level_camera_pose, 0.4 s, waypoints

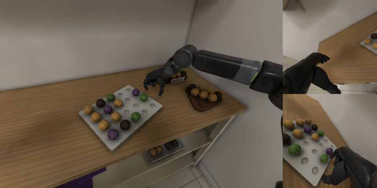R 69 357 463, 0 100 0, -84 0 55, 39, tips 15 9 125, 16 83 125, 6 43 74, -10 40 66, -21 39 59. L -339 208 96, 0 100 0, 68 0 -73, 96, tips 15 12 123, 21 -106 124, 4 -106 125, -13 -107 122, -28 -104 102. Base. Head -15 33. Camera 451, 2 63 77, 100 -3 0
R517589366500600500416500555039t500500500i500500500m500500500r500500500l500500500 L415552274500600500568500427096t500500500i500500500m500500500r500500500l500500500 B500500500 E500500

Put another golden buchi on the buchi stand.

R477590360500600500401500511039m499500499r500501500
